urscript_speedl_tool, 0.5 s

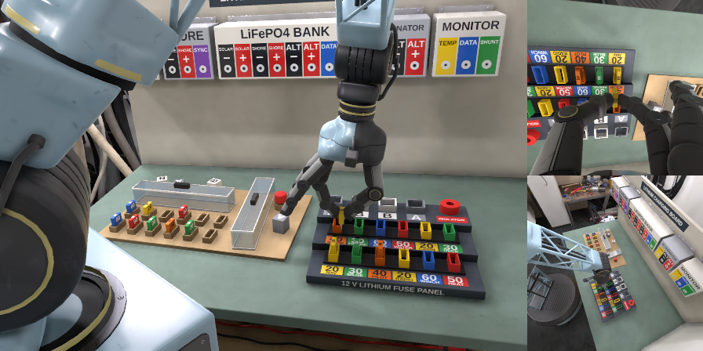R 120 408 740, -11 99 2, -96 -12 25, 1, tips 0 -13 174, 30 99 175, 0 11 178, -30 98 175. Camera 527, -3 41 91, 100 6 0

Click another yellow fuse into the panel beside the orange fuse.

speedl(in_tool([0.038, -0.171, -0.004, -0.03, 0.00, -0.01]), a=5)
rq_move(255)
set_thumb([0.000, 0.000, 0.000])
set_index([0.000, 0.000, 0.000])
set_middle([0.000, 0.000, 0.000])
set_ring([0.000, 0.000, 0.000])
